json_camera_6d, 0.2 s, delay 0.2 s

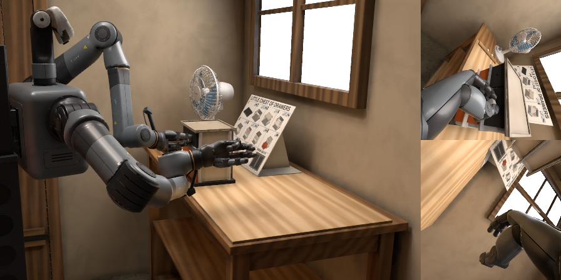R 107 48 1333, 91 -2 -42, 39 -33 86, 50, tips 17 14 124, 27 80 125, 6 80 125, -13 40 67. L -80 -5 1623, 95 -4 30, 28 -31 -91, 10, tips 18 -32 124, 24 -58 125, 6 -59 125, -13 -42 57. Base. Camera 1262, 1 -98 -21
{"right": {"position": [0.107, 0.048, 1.333], "rotation": [0.160, 0.942, 0.294, 0.387, -0.334, 0.859], "gripper": 0.050, "thumb": [0.017, 0.014, 0.124], "index": [0.027, 0.080, 0.125], "middle": [0.006, 0.080, 0.125], "ring": [-0.013, 0.040, 0.067]}, "left": {"position": [-0.080, -0.005, 1.623], "rotation": [-0.132, -0.951, 0.279, 0.278, -0.305, -0.911], "gripper": 0.010, "thumb": [0.018, -0.032, 0.124], "index": [0.024, -0.058, 0.125], "middle": [0.006, -0.059, 0.125], "ring": [-0.013, -0.042, 0.057]}, "base": [0.000, 0.000, 0.000]}

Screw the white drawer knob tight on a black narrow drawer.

{"right": {"position": [0.107, 0.048, 1.334], "rotation": [0.160, 0.943, 0.292, 0.386, -0.333, 0.861], "gripper": 0.050, "thumb": [0.017, 0.014, 0.124], "index": [0.027, 0.080, 0.125], "middle": [0.006, 0.080, 0.125], "ring": [-0.013, 0.040, 0.067]}, "left": {"position": [-0.079, -0.003, 1.622], "rotation": [-0.115, -0.972, 0.207, 0.287, -0.232, -0.930], "gripper": 0.000, "thumb": [0.017, -0.034, 0.124], "index": [0.024, -0.057, 0.125], "middle": [0.006, -0.058, 0.125], "ring": [-0.013, -0.043, 0.056]}, "base": [0.000, 0.000, 0.000]}
